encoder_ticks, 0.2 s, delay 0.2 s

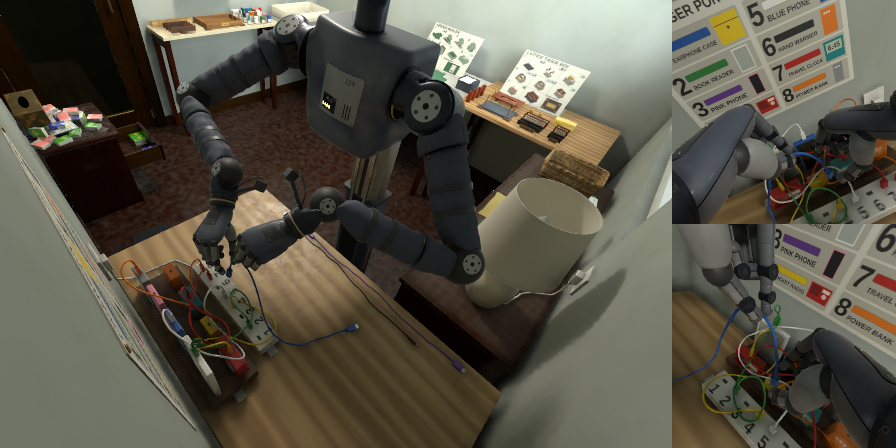R joints 57 31 -87 106 16 -45 80, 509 47 209, 8 41 -91, 91 35 24, 15, tips 15 26 124, 15 68 125, 7 44 75, -10 40 66, -22 39 60. L joints 25 45 -45 129 11 -59 66, 502 106 289, 32 -35 -88, -93 6 -36, 0, tips 15 -38 125, 16 -54 126, 6 -45 63, -10 -43 56, -22 -42 51. Torso joints 887. Base. Camera 708 497 856, -56 -42 -72, -69 71 12
2692,2396,1057,3258,2232,1541,2961,15,15,26,124,15,68,125,7,44,75,-10,40,66,-22,39,60,2331,2563,1534,3521,2175,1371,2797,0,15,-38,125,16,-54,126,6,-45,63,-10,-43,56,-22,-42,51,887,0,0,2048

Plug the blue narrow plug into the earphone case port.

2682,2386,1058,3247,2220,1541,2965,7,15,31,124,15,63,125,7,44,75,-10,40,67,-21,39,60,2331,2563,1534,3522,2175,1370,2798,0,16,-53,120,19,-40,121,6,-44,63,-10,-43,56,-21,-41,51,887,0,0,2048
